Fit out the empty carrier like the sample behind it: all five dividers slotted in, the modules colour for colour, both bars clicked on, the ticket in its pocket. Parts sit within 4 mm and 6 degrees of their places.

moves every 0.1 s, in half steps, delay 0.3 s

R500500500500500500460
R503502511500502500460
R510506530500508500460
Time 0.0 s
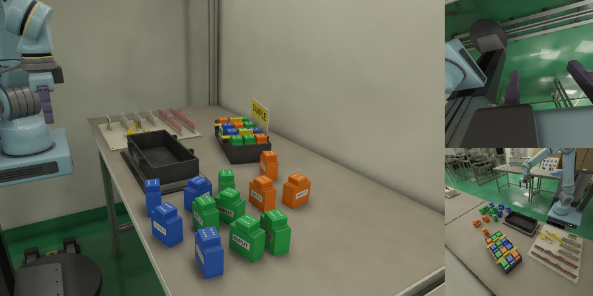C522 R401552426500600501548500412072e356465484

R518512552500514500460
R527516572500520500464
R530518586500524500500
R532520595500526500500
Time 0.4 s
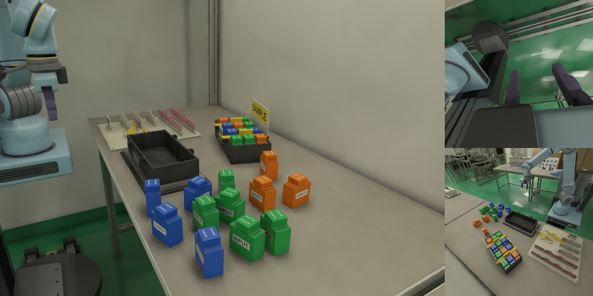C522 R403553433500600501543501410036e355464487

R535520600500526500500
R534520599500526500500
R534522602500526500500
R534520599500526500500
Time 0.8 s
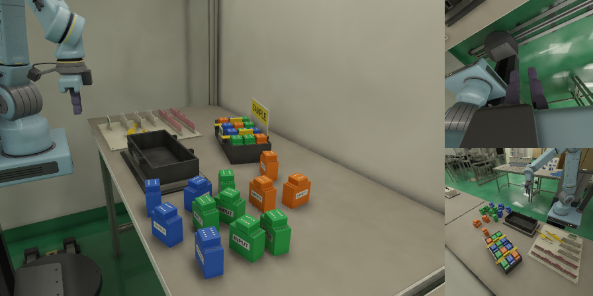C522 R410558453500600500525500403014e353463493

R535520600501528499500
R537522602501528499500
R535522600500528500500
R535522600500528500500
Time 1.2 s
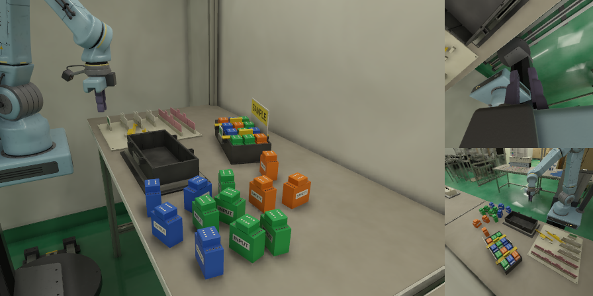C522 R417562476500600500505500400014e355463498

R535520600501526499500
R534520599501526499500
R534522599500528500500
R534522602500528500500
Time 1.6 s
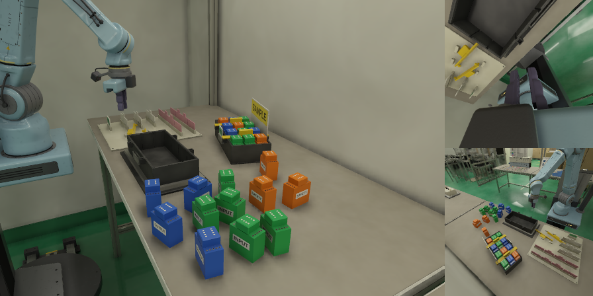C522 R425567498500600500484500401014e361464503

R535520600501526499500
R535520600503528500500
R535522600501528501500
R535522600500526500500
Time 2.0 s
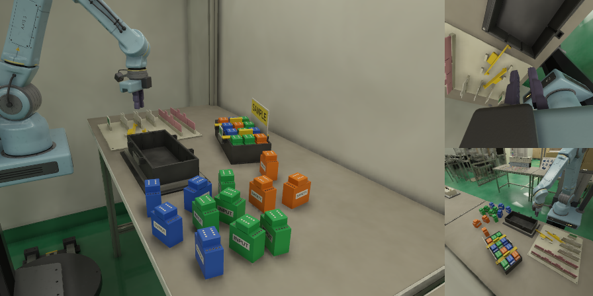C522 R432572520500600500464500407014e370468511

R532520598501526499500
R534520599501526499500
R535522600500528500500
R534522599500528500500
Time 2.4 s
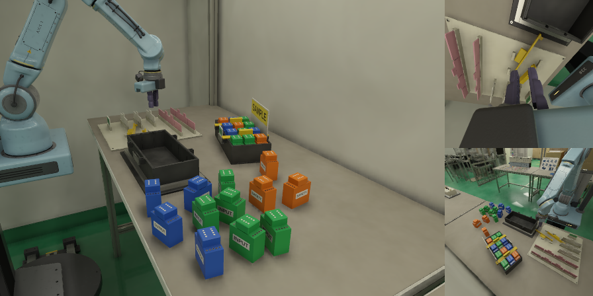C522 R439577543500600500445500416014e379474523

R534520602501526499500
R534520599501526499500
R534522599500526500500
R535522600500526500500
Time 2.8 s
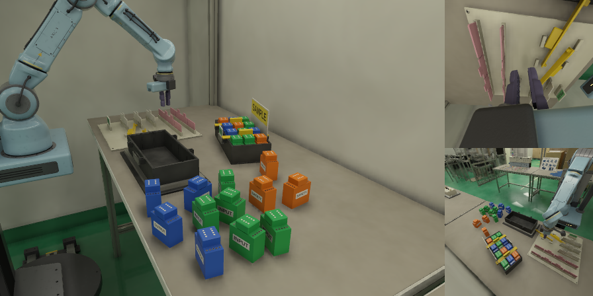C522 R447581565500600500429500430014e386483537

R532522592501524499500
R527522578501522499500
R520526554501516499500
R511532528
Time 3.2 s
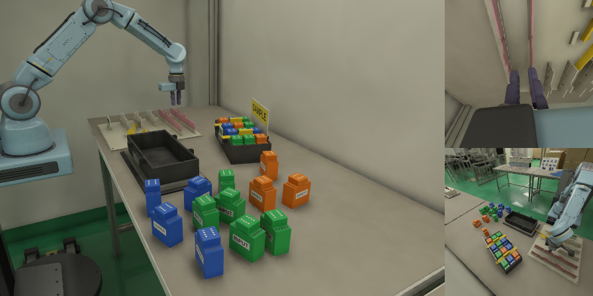C522 R454586587500600499416499445014e392495552

R504526510
R500514503500500500500
R500506500
hold
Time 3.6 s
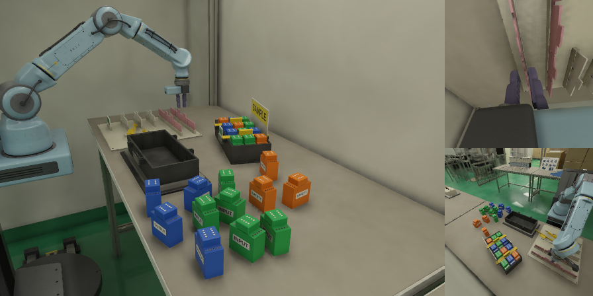C522 R457592595500600500412500452014e395503558

hold
hold
hold
R494514500
R490526499
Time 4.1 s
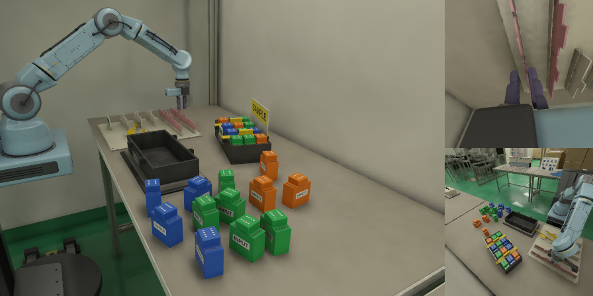C522 R457593595500600500412500452014e395503558

R493536499
R497538497
R499534499
R496524499
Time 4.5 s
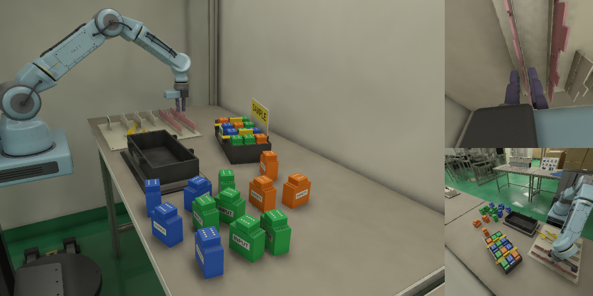C522 R455598595500600500412500452014e395504559

R496516499
hold
hold
R500500500500500500485
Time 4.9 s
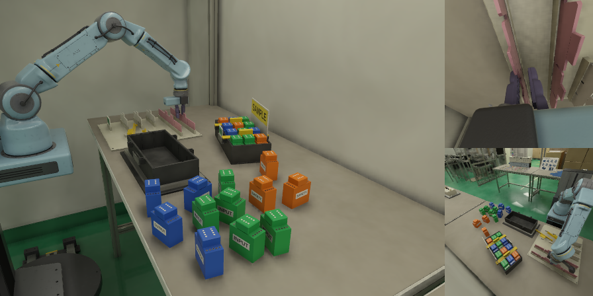C522 R455604594500600500412500452014e396507560

hold
hold
hold
hold
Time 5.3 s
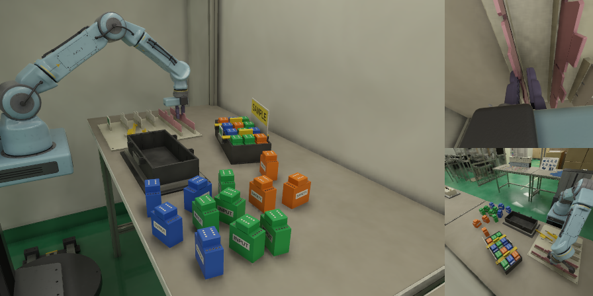C522 R455604594500600500412500452003e397507560

hold
hold
hold
R500482500
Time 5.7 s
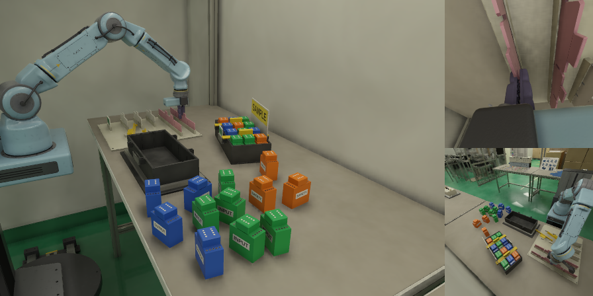C522 R455604594500600500412500452002e397507560

R500460500
R500440500
R500428497
R500416483
R500416466e485452459
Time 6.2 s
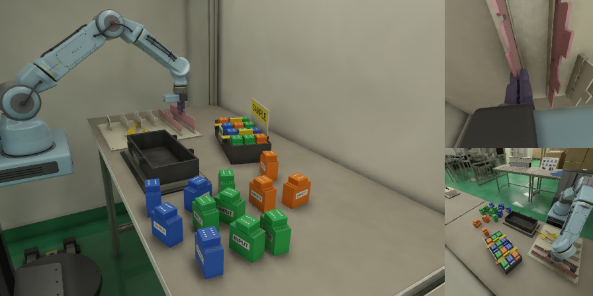C522 R455596594500600500412500452002e394503559

R500442435e489452449
R502476408
R502492394
R500498393
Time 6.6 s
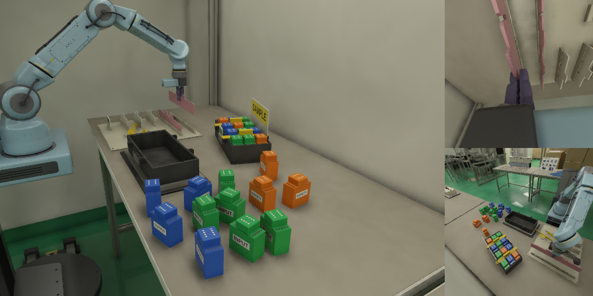C522 R455580586500600500412500452002e391493550

R500500395
R502500394
R502500394
R502500394
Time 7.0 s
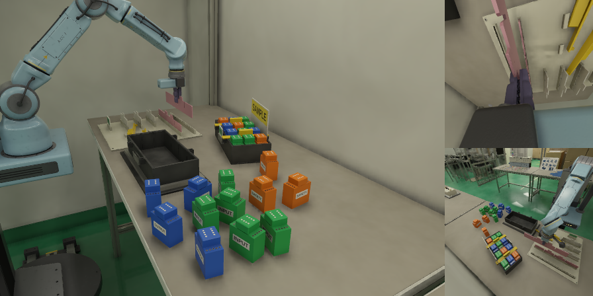C522 R455579563500600500412500452002e390485538

R500500393
R500500395
R500498393
R502500391
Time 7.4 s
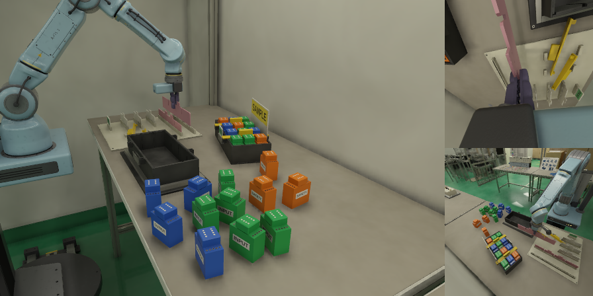C522 R456579539500600500412500452002e390481527

R502500391
R502500394
R502498394
R500500398
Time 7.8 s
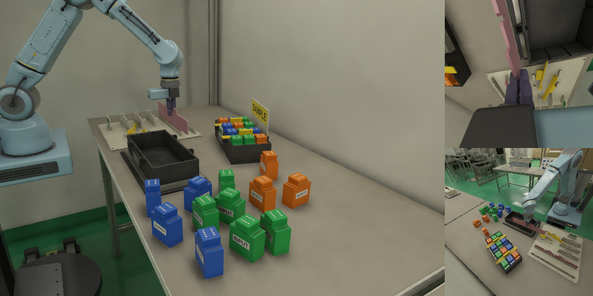C522 R456579516500600500412500452002e390479516

R500504409
R502510425
R500518452
R500526480
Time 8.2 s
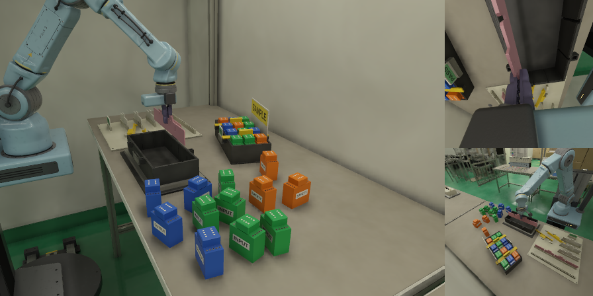C522 R456579493500600500412500452002e392479506

R500522494
R500512497
hold
R500502500
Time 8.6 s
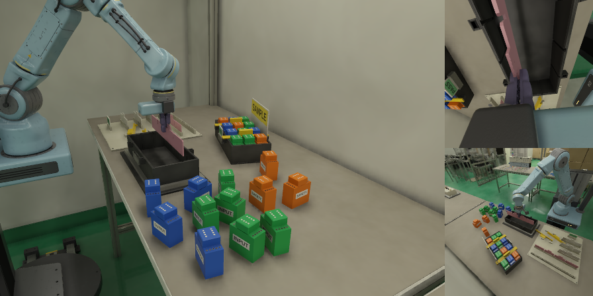C522 R457584487500600500412500452002e395482503

hold
hold
hold
R499504501
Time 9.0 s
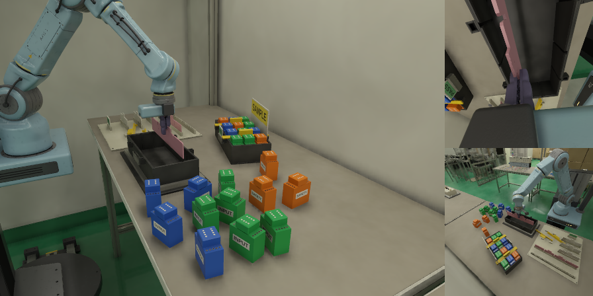C522 R457585486500600500412500452002e395482503

R497508503
R497512503
R499514501
R500514500
R500512500
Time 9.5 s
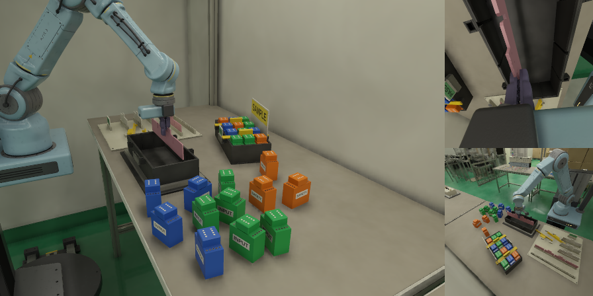C522 R456586487500600500412500452002e396482503

R500508500
hold
hold
hold
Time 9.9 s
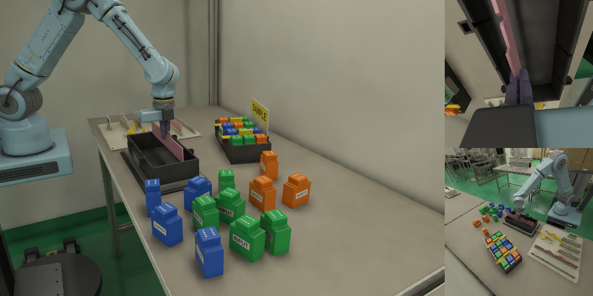C522 R456589487500600500412500452002e397483503

R500516500
R500534500
R500546500
R500548500
R500544500
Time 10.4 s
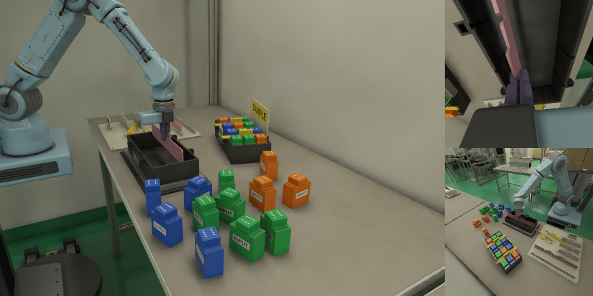C522 R456593487500600500412500452002e399485503

R500536500
R500520500
R500508500
hold
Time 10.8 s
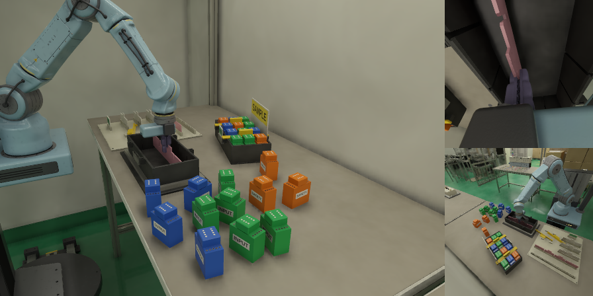C522 R456602487500600500412500452002e404490502

hold
R500500500
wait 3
R500500500500500500510
R500500500500500500506
hold
hold
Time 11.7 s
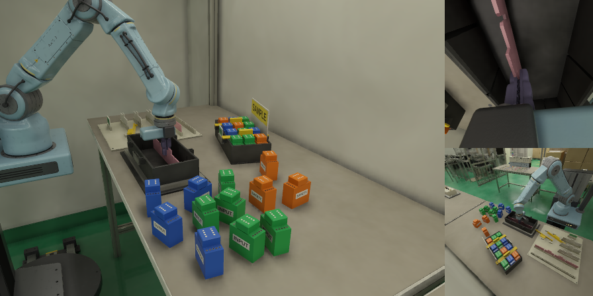C522 R456603487500600500412500452002e404490502

hold
hold
R503486500
R503468500
R501446501
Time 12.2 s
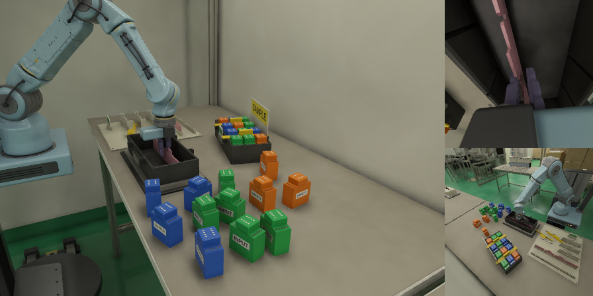C522 R456603487500600500412500452012e404490502

R500436506500500500503
R496444524
R493464549
R491484576
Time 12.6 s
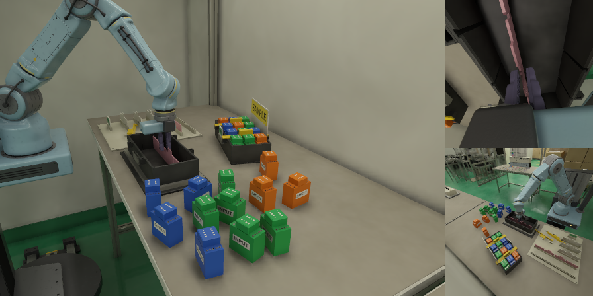C522 R457594487500600500412500452012e399485503

R487496595
R486500605
R488500607
R487502612
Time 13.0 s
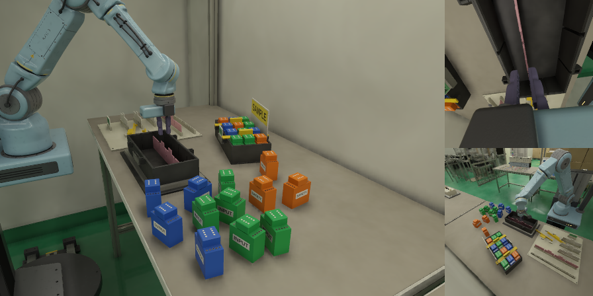C522 R455587500500600500412500452015e394481512

R484502612
R484500609
R487500609
R487500612
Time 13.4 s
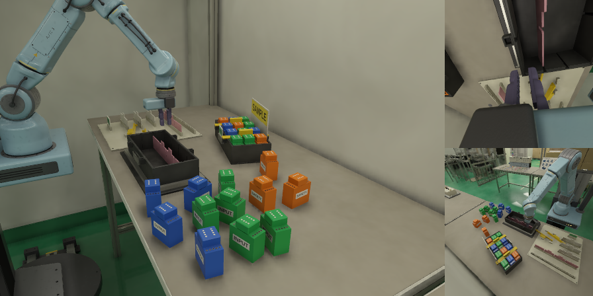C522 R451587524500600500412500452015e391481524

R487500609
R486500610
R486502610
R486500610
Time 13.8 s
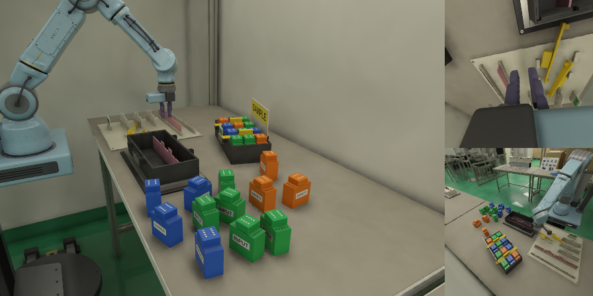C522 R448587548500600500412500452015e387483536

R487500606
R487502598
R490508578
R494520551
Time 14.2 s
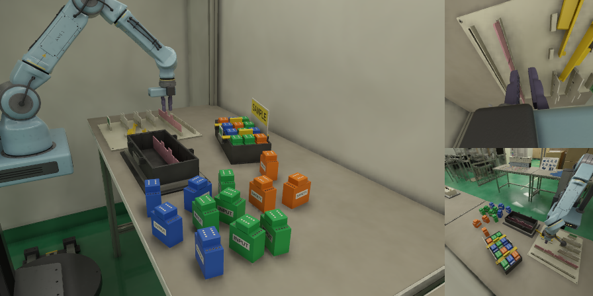C522 R445587573500600499412500452015e385487548

R499530524
R500522508
R499510501
R499504499
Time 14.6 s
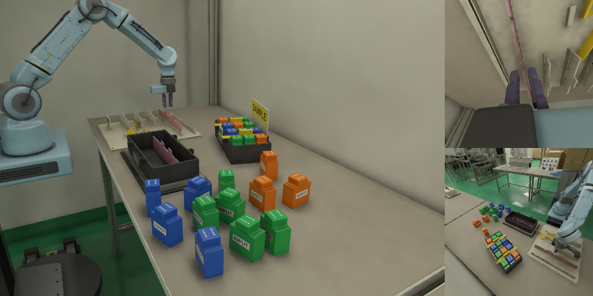C522 R443591587500600499412499452015e385492556

hold
hold
hold
hold
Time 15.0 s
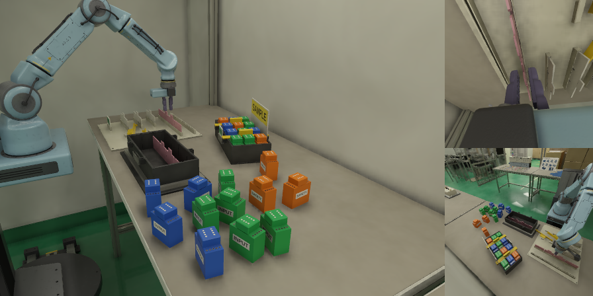C522 R442593588500600500412500452015e385493556

R499514499
R499528499
R500536497501500501500
R499538499
R499534499e516514501
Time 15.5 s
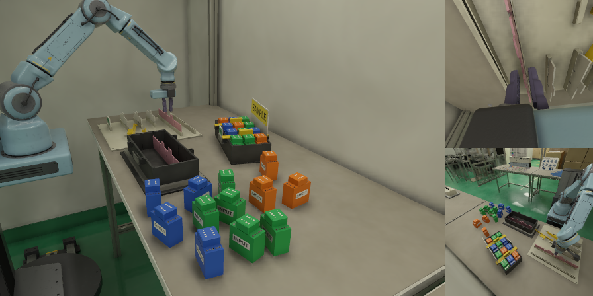C522 R442596588500600500412500452015e386494557

R496528499
R497514497
hold
R499500501
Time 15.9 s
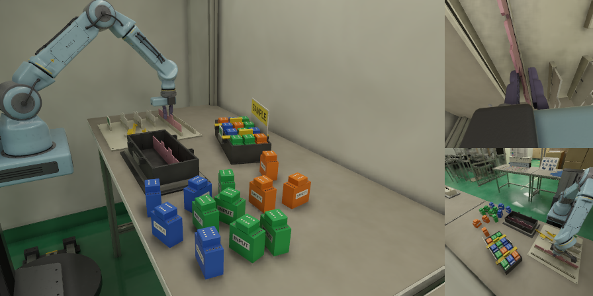C522 R442603587499600500412499452015e389497557

R500500500500500500485
hold
hold
hold
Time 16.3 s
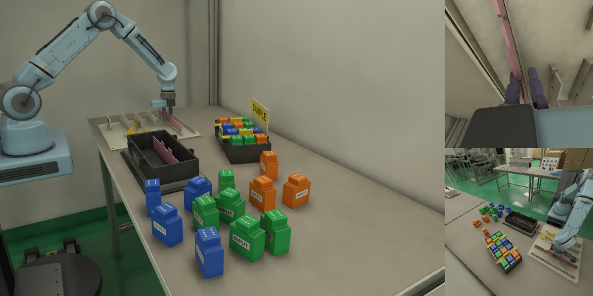C522 R442604587499600500412500452015e389497558

hold
hold
hold
hold
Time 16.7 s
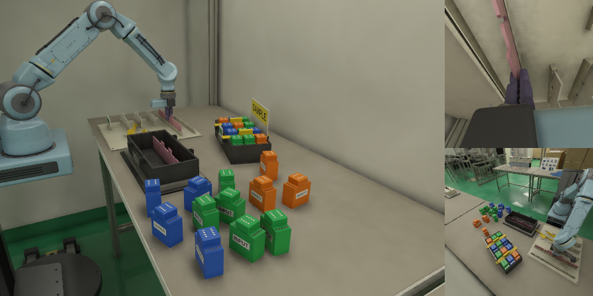C522 R442604587499600500412500452002e389497558

R500482500
R500462500
R500444500
R500432497
R500418486
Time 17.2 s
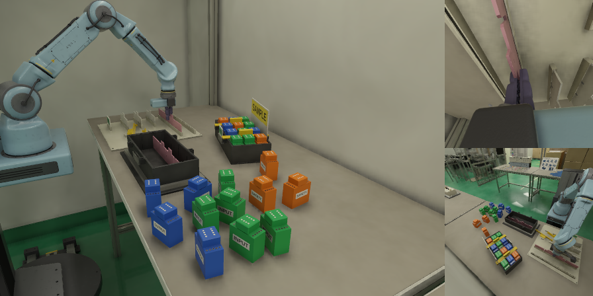C522 R442601587499600500412500452002e388495556

R500418469
R503442438
R503476409
R506492395
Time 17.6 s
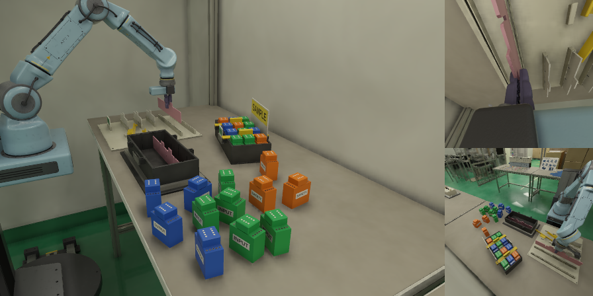C522 R442585585500600501412500452002e382487550

R504498397
R503500395
R504500394
R504500397
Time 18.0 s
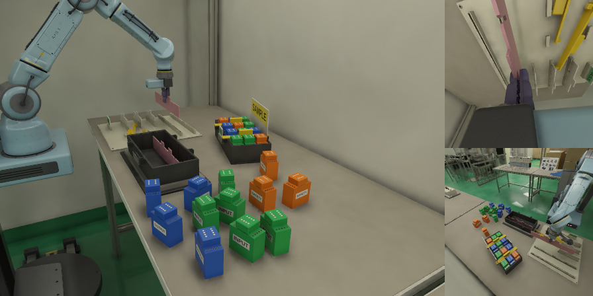C522 R443579565499600501412500452002e381480539

R504502397
R504500394
R504500397
R504500397
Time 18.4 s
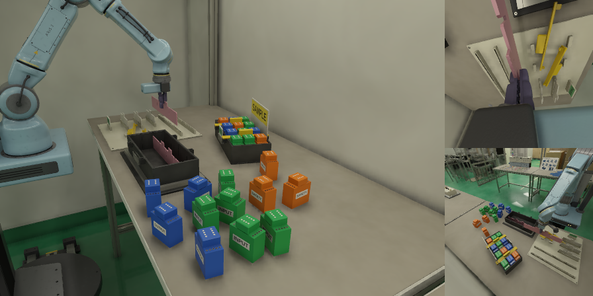C522 R444580542499600501412500452002e382477528

R504498394
R503500395
R504500397
R504500397
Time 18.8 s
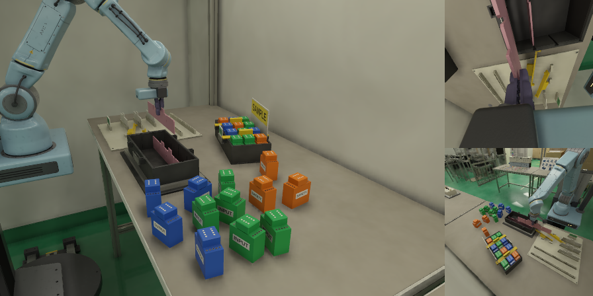C522 R445580518500600501412500452002e384475518

R504500400
R503504409
R502508428
R501518453
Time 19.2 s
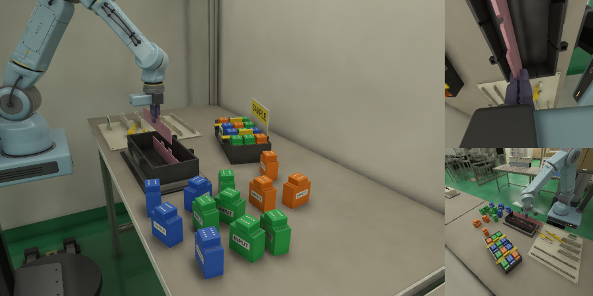C522 R446580495499600501412500452002e386476508

R501526479
R500522494
R501510499
R500504500
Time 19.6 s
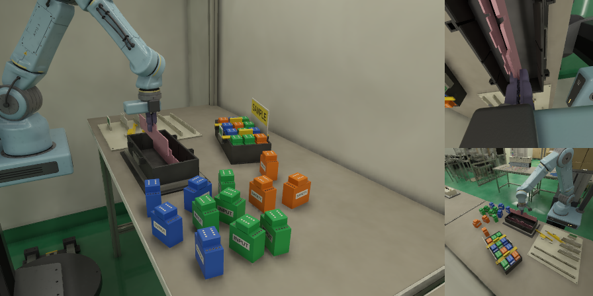C522 R447583482499600501412500452002e390478503

hold
hold
hold
hold
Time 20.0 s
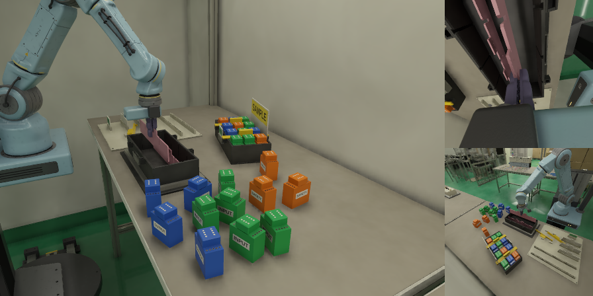C522 R447585481500600501412500452002e391479502

R500504500
R499508501
R499510501
R500510500
R500510500
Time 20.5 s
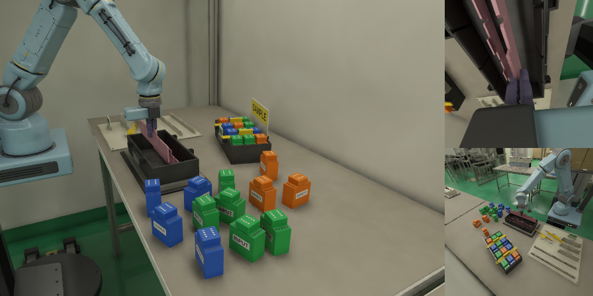C522 R447586482500600501412500452002e391479502

R500510500
hold
hold
hold
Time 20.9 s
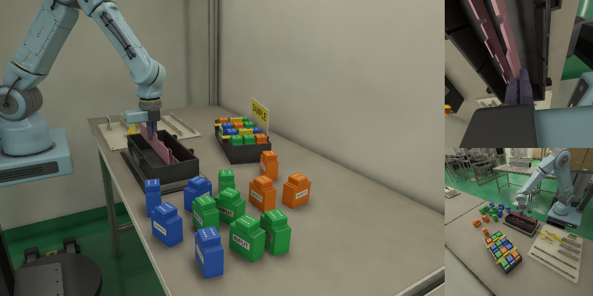C522 R447588482499600501412500452002e393480502

R500516500
R500536500
R500548500e525520489
R500548500e527522487
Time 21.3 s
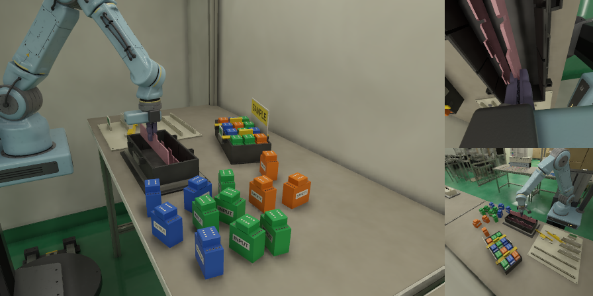C522 R447590482500600501412500452002e393480502

R500544500
R500534500
R500522500
hold
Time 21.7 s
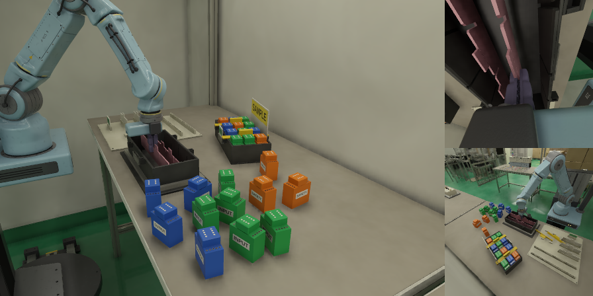C522 R447600482499600501412500452002e399485500

R500502500
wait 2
R500502500500500500510
R500502500500500500506
hold
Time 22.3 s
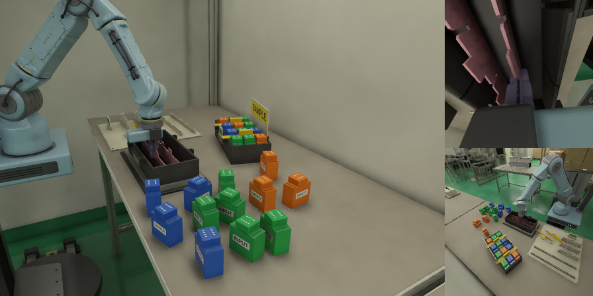C522 R447603482500600501412500452002e401486500

hold
hold
hold
R500484500
R501466501
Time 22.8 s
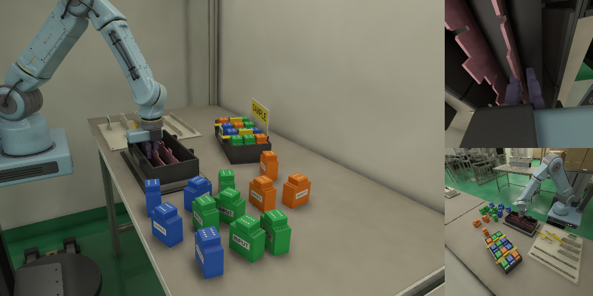C522 R447603482500600501412500452012e401487500

R501448501
R500436506500500500503
R496446521
R491464542
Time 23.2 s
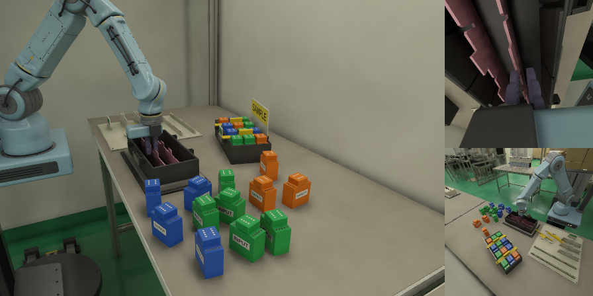C522 R447596482500600501412500452012e397483501

R486484568
R480494585
R479500598
R477500602
